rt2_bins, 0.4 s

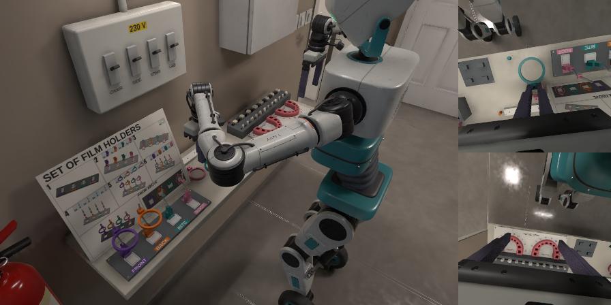R 290 -200 222, 0 0 -100, 0 100 0, 128. L 435 325 114, 1 0 -100, 1 100 0, 15. Base. Camera -111 930 795, 45 -63 -63, -81 -59 2

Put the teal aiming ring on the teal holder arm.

0 128 128 128 128 128 128 0 126 192 169 128 128 128 255 128 128 128
